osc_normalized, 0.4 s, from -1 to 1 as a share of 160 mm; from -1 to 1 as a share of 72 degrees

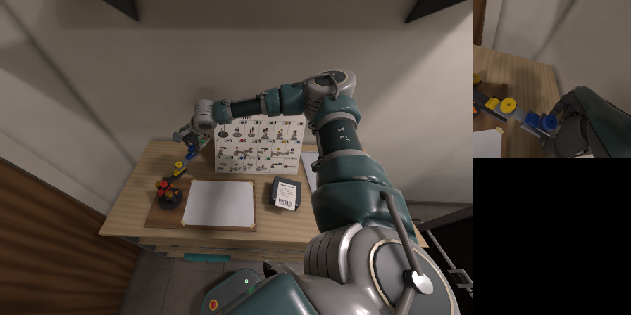R 607 -100 208, 0 -1 -100, 92 39 0, 20, tips 15 23 124, 15 72 125, 6 44 74, -9 40 66, -21 39 59. Base. Head -29 50. Camera 122 -41 685, 56 -31 -77, -49 -87 0

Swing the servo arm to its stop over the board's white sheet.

[-0.296, -0.072, 0.002, 0.008, 0.000, -0.210, 0.64, 0.000, 0.000, 0.000, 0.004, -0.009, 0.004, 0.000, 0.000, 0.000, 0.000, 0.000, 0.000, 0.000, 0.000, 0.000, 0.000, 0.000, 0.000, 0.000, 0.000]
